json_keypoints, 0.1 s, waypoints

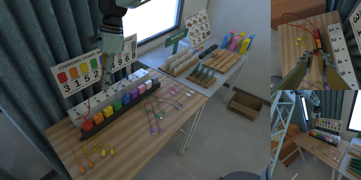R 891 428 274, -5 33 -94, 93 -32 -16, 16. Camera 370 715 744, 55 -51 -66, -69 -72 -2
{"arm": {"points": [897.0, 388.0, 386.8, 874.1, 433.4, 276.6, 907.5, 421.9, 270.7]}}

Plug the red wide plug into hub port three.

{"arm": {"points": [930.6, 364.4, 379.4, 917.8, 422.9, 274.5, 945.4, 416.1, 271.2]}}
